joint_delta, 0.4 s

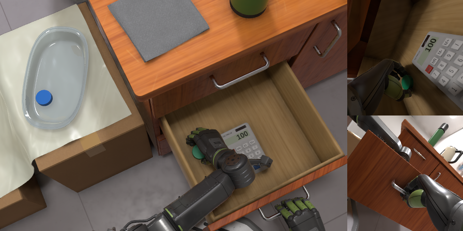R joints -29 33 -23 106 -41 18 52, 286 -100 401, 45 46 -76, 53 55 65, 0, tips 14 48 122, 21 52 125, 4 48 124, -13 47 121, -28 58 109. L joints 4 -1 -34 84 140 87 -121, 383 140 327, -17 29 -94, -86 -51 0, 42, tips 15 -19 124, 21 -75 125, 4 -77 125, -12 -71 122, -28 -74 109. Torso joints 105. Camera 107 124 1485, 29 11 -95, 33 -94 -1

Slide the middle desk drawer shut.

R498499502502501499500500t505526486i498481491m501494497r501498499l500497500 L500500500500500500500512t500507500i500492500m500496500r500490500l500490500
